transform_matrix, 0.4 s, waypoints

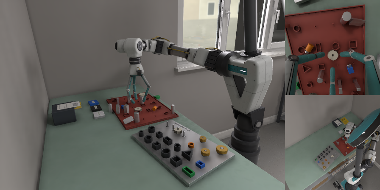R 543 -246 914, -1 1 -100, 85 -53 -1, 51, tips 0 -32 200, 28 16 199, -27 16 199. Base. Camera 806 703 1301, -28 -90 -34, -95 31 -5
matrix: 0.534 0.845 -0.006 0.543 0.846 -0.534 0.008 -0.246 0.004 -0.009 -1.000 0.914; gripper: 0.051; thumb: 0.000 -0.032 0.200; index: 0.028 0.016 0.199; middle: -0.027 0.016 0.199
base: 0.000 0.000 0.000

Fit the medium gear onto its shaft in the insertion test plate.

matrix: 0.534 0.846 -0.004 0.544 0.846 -0.534 0.002 -0.249 -0.001 -0.005 -1.000 0.863; thumb: 0.000 -0.032 0.199; middle: -0.027 0.015 0.199
